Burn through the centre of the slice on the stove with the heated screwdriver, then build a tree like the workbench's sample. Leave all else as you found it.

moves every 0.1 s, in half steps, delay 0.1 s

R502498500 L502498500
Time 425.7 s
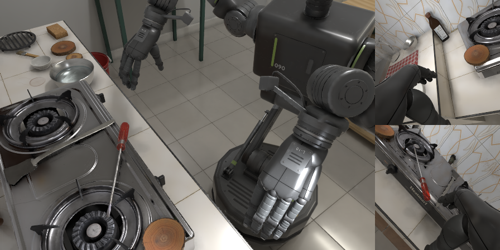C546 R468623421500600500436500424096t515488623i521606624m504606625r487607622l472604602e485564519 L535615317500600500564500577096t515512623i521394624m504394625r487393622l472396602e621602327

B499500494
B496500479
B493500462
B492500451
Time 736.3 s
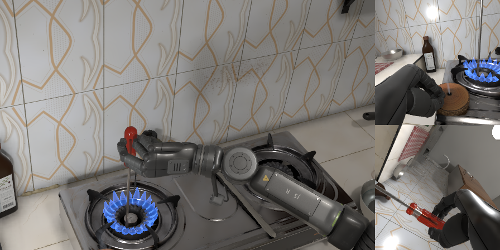C539 R490684461430503571429500430017t515531624i523563625m506563625r490543556l478541551e609693409 L479745426510576564574538444000t514458623i522449626m504450625r487449622l472447609e486719302

hold
hold
hold
hold
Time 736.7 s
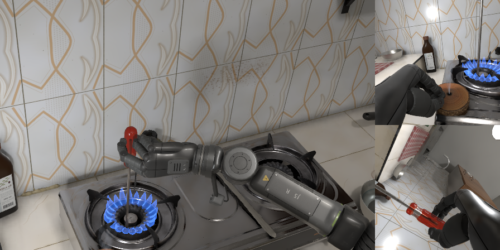C539 R490684461430503571429500430017t515531624i523563625m506563625r490543556l478541551e609693409 L479745426510576564574538444000t514458623i522449626m504450625r487449622l472447609e486719302

hold
hold
hold
hold
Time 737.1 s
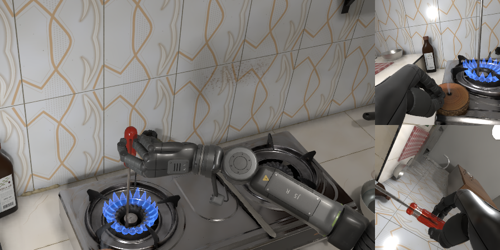C539 R490684461430503571429500430017t515531624i523563625m506563625r490543556l478541551e609693409 L479745426510576564574538444000t514458623i522449626m504450625r487449622l472447609e486719302

hold
hold
hold
hold
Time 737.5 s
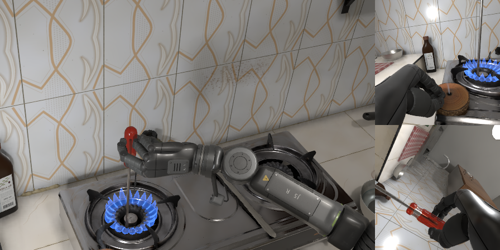C539 R490684461430503571429500430017t515531624i523563625m506563625r490543556l478541551e609693409 L479745426510576564574538444000t514458623i522449626m504450625r487449622l472447609e486719302

hold
hold
hold
hold
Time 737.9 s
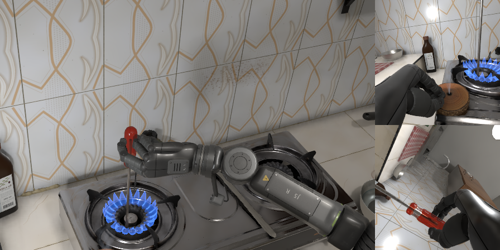C539 R490684461430503571429500430017t515531624i523563625m506563625r490543556l478541551e609693409 L479745426510576564574538444000t514458623i522449626m504450625r487449622l472447609e486719302

hold
hold
hold
hold
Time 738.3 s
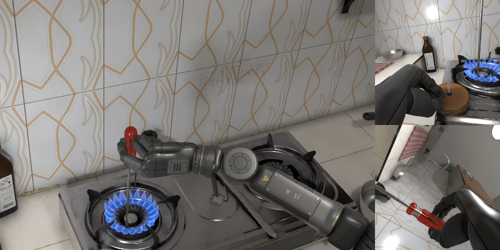C539 R490684461430503571429500430017t515531624i523563625m506563625r490543556l478541551e609693409 L479745426510576564574538444000t514458623i522449626m504450625r487449622l472447609e486719302

hold
hold
hold
hold
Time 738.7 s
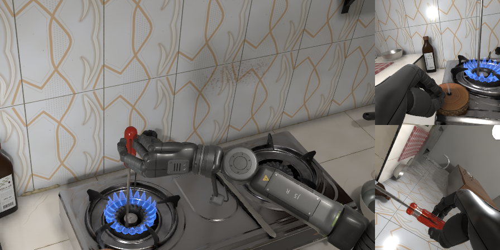C539 R490684461430503571429500430017t515531624i523563625m506563625r490543556l478541551e609693409 L479745426510576564574538444000t514458623i522449626m504450625r487449622l472447609e486719302

hold
hold
hold
hold
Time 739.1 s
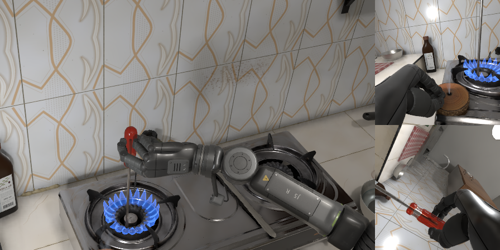C539 R490684461430503571429500430017t515531624i523563625m506563625r490543556l478541551e609693409 L479745426510576564574538444000t514458623i522449626m504450625r487449622l472447609e486719302

hold
hold
hold
hold
